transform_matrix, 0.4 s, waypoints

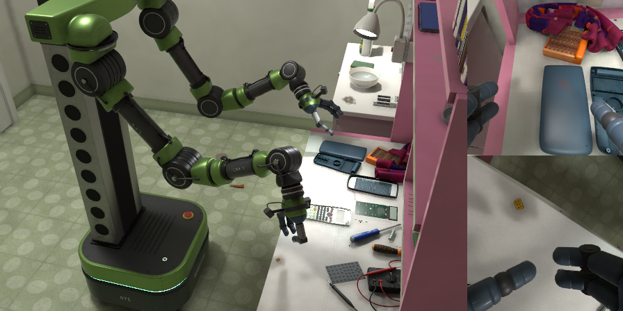R 695 -365 46, -1 -1 -100, -60 80 0, 15, tips 0 -17 129, 12 15 131, -12 16 130. L 739 193 97, 79 -2 -61, -11 -99 -10, 94, tips 0 56 146, 12 -55 147, -12 -55 147. Camera 843 -1366 1064, -24 77 -59, 96 28 -3
right matrix: -0.798 -0.603 -0.007 0.695 -0.603 0.798 -0.008 -0.365 0.010 -0.002 -1.000 0.046; gripper: 0.015; thumb: 0.000 -0.017 0.129; index: 0.012 0.015 0.131; middle: -0.012 0.016 0.130
left matrix: 0.601 -0.106 0.792 0.739 -0.145 -0.989 -0.022 0.193 0.786 -0.102 -0.610 0.097; gripper: 0.094; thumb: 0.000 0.056 0.146; index: 0.012 -0.055 0.147; middle: -0.012 -0.055 0.147

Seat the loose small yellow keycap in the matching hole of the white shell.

right matrix: -0.904 -0.427 0.016 0.670 -0.428 0.903 -0.031 -0.414 -0.001 -0.035 -0.999 0.019; index: 0.012 0.016 0.131
left matrix: 0.601 -0.106 0.792 0.739 -0.144 -0.989 -0.022 0.193 0.786 -0.101 -0.610 0.097; gripper: 0.093; index: 0.012 -0.055 0.146; middle: -0.012 -0.055 0.146
